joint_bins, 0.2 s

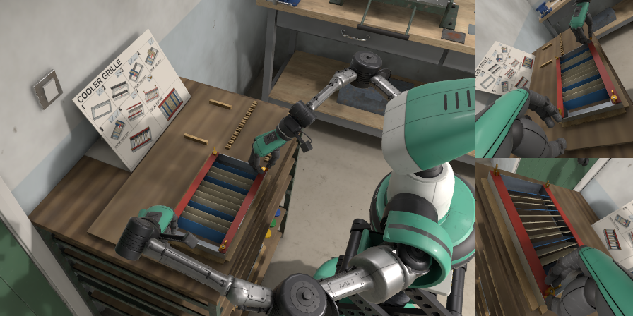R joints 102 46 -87 120 69 -65 44, 473 -27 77, 0 0 -100, 81 58 0, 12, tips 9 32 124, 23 58 125, 7 62 126, -10 41 64, -21 39 58. L joints 118 55 -93 52 130 -93 -67, 575 370 203, 0 -6 -100, -31 95 -5, 22, tips 15 -28 124, 24 -66 125, 6 -65 125, -10 -40 66, -22 -39 59. Torso joints 205. Base. Camera 228 778 1080, 25 -61 -75, -92 -40 1

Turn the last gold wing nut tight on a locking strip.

131 114 126 131 107 95 188 0 129 129 128 128 128 128 128 128 128 128 128 128 128 128 128 128 128 128 128 128 128 128 60 128 128 128 128 128 128 128 128 128 128 128 128 128 128 128 128 128 128 128
